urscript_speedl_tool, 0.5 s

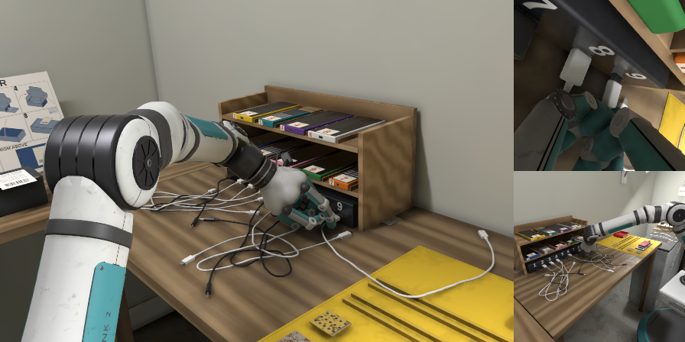R 102 445 897, 71 70 2, 22 -20 -95, 2, tips 0 -2 139, -21 7 91, 5 12 148, 12 4 117, 10 -8 116. Base. Camera 459, -2 34 94, 100 7 0

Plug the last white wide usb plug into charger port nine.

speedl(in_tool([0.002, -0.001, -0.002, -0.01, 0.04, -0.08]), a=5)
rq_move(255)
set_thumb([0.000, 0.000, 0.000])
set_index([0.000, 0.000, 0.000])
set_middle([0.000, 0.000, 0.000])
set_ring([0.000, 0.000, 0.000])
set_little([0.000, 0.000, 0.000])
set_base([0.000, 0.000, 0.000])
